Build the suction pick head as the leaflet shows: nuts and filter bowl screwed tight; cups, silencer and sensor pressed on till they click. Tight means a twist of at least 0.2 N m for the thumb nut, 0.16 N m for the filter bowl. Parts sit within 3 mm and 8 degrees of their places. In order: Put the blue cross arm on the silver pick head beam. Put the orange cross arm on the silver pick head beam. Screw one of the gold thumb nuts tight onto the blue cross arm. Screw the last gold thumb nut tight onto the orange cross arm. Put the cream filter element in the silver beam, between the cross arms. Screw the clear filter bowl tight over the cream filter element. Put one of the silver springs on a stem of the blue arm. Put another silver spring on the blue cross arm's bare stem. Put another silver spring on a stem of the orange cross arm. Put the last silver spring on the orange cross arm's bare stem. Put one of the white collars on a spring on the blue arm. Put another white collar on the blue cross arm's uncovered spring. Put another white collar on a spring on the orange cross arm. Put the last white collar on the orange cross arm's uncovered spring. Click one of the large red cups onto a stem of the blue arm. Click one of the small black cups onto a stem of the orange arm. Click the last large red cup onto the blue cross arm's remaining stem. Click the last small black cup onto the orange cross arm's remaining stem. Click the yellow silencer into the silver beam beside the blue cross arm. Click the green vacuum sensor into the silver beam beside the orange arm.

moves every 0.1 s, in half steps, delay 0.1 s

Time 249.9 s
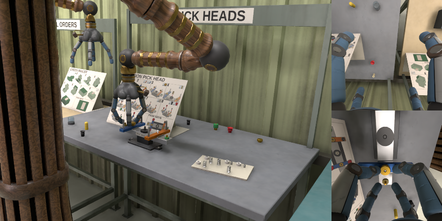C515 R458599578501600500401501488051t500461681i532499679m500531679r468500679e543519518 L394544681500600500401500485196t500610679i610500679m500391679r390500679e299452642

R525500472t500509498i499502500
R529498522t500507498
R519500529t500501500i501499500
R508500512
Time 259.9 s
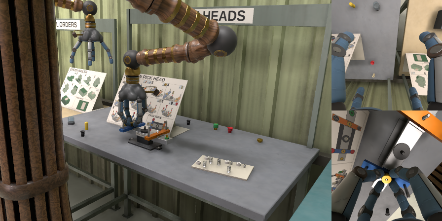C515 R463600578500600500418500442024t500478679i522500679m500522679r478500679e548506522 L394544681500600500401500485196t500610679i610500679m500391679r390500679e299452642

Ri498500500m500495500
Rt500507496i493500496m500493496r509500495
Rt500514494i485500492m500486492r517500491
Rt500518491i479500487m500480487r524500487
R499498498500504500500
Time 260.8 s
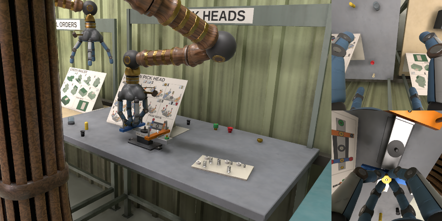C515 R463601578500600500404500471019t500480679i519497678m504519678r481503678e547513518 L394544681500600500401500485196t500610679i610500679m500391679r390500679e299452642

R500498496500554500500i480504488m494481489r520494488
R500498496500548500500i480507488m492482489r520491488
R498498496500540500500i482509489m491482489r520489488
R499496498500534500500i483511490m490482490r521487488
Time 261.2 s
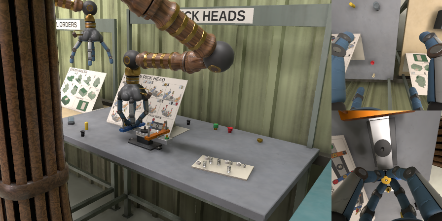C515 R463601578500600500400500507018t500480679i517494677m506518677r481507678e544520513 L394543681500600500401500485196t500610679i610500679m500391679r390500679e299452642

R499496498500530500500i483513490m488483490r521485488
R499496498500526500500i483514490m487483490r521483488
R501496497500520500500i483515490m486483490r521481488
R501498497502516499500
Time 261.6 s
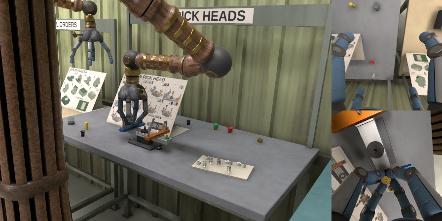C515 R463601578500600500403500525018t500480679i518501677m506517677r481507678e543524511 L394544681500600500401500485196t500610679i610500679m500391679r390500679e299452642

R502498499502516499500i484506490m486484490r522482486
R502498499500516500500t501516491i484505491m485485491
hold
hold
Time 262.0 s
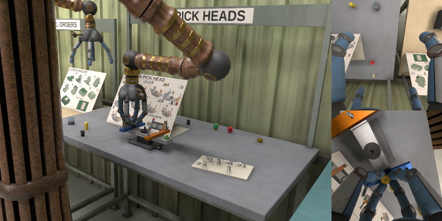C515 R463601578500600500406500533018t500479679i518501677m505517677r481507678e542526510 L394543681500600500401500485196t500610679i610500679m500391679r390500679e299452642

R502496499t501512493i488504493m492488493r518491490
Rt500504498i496502498m496496498r506496497
Rt500499500i501500500m500501500r499500500
Rt500499500r498499500
Rt500498500i501501500m499502500r498499500
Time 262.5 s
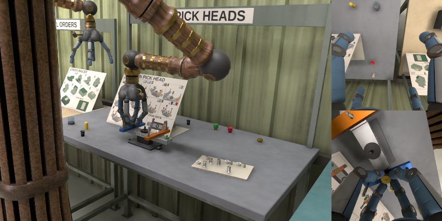C515 R463600578500600500406500533022t500478679i520500678m507519678r479508678e542526510 L394543681500600500401500485196t500610679i610500679m500391679r390500679e299452642

R501494497t500498499i501501499m499502499r497499500
R501480497t500495500i505501500m497506500r494498500e507488506
R506464495i507500500m495507501r494496501
R529454491t500497500i506499501r495495500
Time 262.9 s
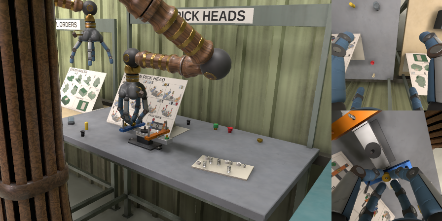C515 R464596578500600500406500534031t500473679i524501678m504524677r475506678e543524510 L394544681500600500401500485196t500610679i610500679m500391679r390500679e299452642

R555454486m497504501r498495500
R580462482m498502501
R597474481500502500500
R604482482
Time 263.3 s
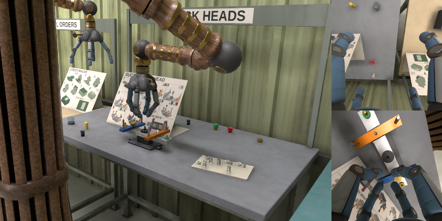C515 R480588575500600501406500534036t500473679i527500678m501528679r473501678e552516499 L394543681500600500401500485196t500610679i610500679m500391679r390500679e299452642

R605486484r500499500
R604490489
R604492489498502501500
R607494490
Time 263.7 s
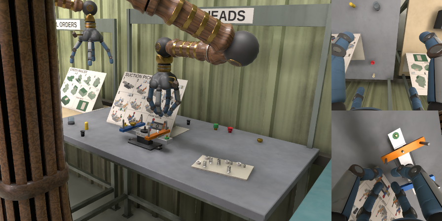C515 R504586572500600500406500535036t500473679i527500678m500528679r473500678e558508484 L394544681500600500401500485196t500610679i610500679m500391679r390500679e299452642

R608496491
R607498494
R607498494e514468468
R606498497502502499500
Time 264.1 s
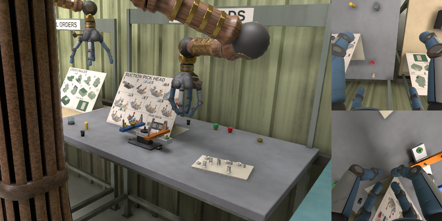C515 R528585571499600500406500535036t500473679i527500678m500528679r473500678e562502473 L394544681500600500401500485196t500610679i610500679m500391679r390500679e299452642

R605498499
R606498501
R606500503
R606502507
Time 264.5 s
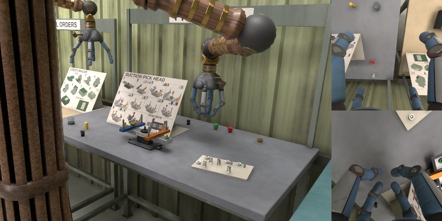C515 R552585572499600500407499536036t500473679i527500678m500528679r473500678e563498469 L394543681500600500401500485196t500610679i610500679m500391679r390500679e299452642

R604502508501502497500e507484515
R603506509e505486522
R604508513e503494531
R602512514e501498537
